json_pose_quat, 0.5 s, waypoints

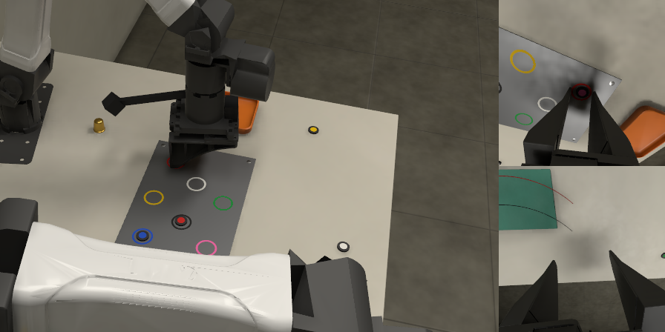R 399 -295 128, -4 6 -100, 2 100 6, 75. L 313 221 17, 1 1 -100, -1 100 1, 30. Camera 359 -603 804, 6 71 -70, 100 -1 8
{"right": {"position": [0.399, -0.295, 0.128], "rotation": [0.023, -0.008, -0.999, -0.029], "gripper": 0.075}, "left": {"position": [0.313, 0.221, 0.017], "rotation": [0.008, -0.005, 1.000, 0.003], "gripper": 0.030}}

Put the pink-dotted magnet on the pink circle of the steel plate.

{"left": {"position": [0.315, 0.222, 0.014], "rotation": [0.009, -0.008, 1.000, 0.002], "gripper": 0.028}}
